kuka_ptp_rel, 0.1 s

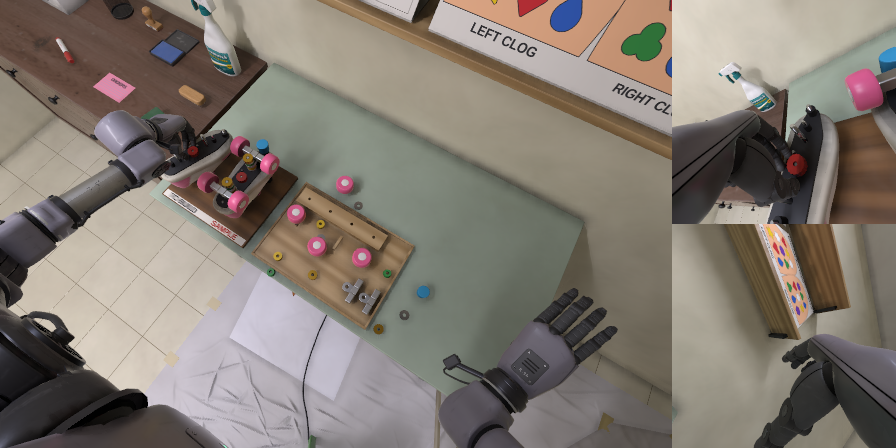R joints -26 0 136 123 21 -151, 443 -252 298, 75 -49 -44, 58 16 80, 96, tips 15 -12 123, 26 105 124, 5 106 125, -16 106 122, -40 102 103. L joints -17 57 91 33 -42 39, 411 627 139, -1 2 -100, -91 -42 0, 22, tips 15 -24 125, 22 -67 126, 5 -56 125, -11 -40 66, -27 -38 59. Torso joints 602. Base. Head 33 69. Camera 207 32 869, 30 20 -93, 54 -84 0

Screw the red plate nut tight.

L: PTP_REL {A1 0.04, A2 -0.07, A3 -0.04, A4 -0.03, A5 -0.01, A6 -0.06}
L: GRIP(17.9)
L: SET_thumb({thumb_x 0.0, thumb_y -1.9, thumb_z 0.0})
L: SET_index({index_x 0.1, index_y 1.1, index_z -0.2})
SET_base({forward 0.1, left -0.2, turn_left -0.06})
